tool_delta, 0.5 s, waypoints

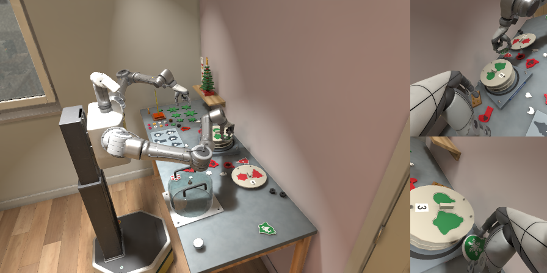R 108 891 1440, 0 100 -1, 65 1 76, 35, tips 12 13 134, 16 80 135, 7 47 72, -11 45 64. L -181 763 1688, 0 100 0, -100 0 9, 43, tips 12 -10 134, 16 -91 135, 7 -47 80, -11 -44 71. Base. Camera 1845, -2 52 85, 100 3 0

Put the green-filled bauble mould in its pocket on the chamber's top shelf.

R623575497499500529485t500506500i500494500m500500500r500500500 Lt499501500i500501500m500500500r500500500 B500500500
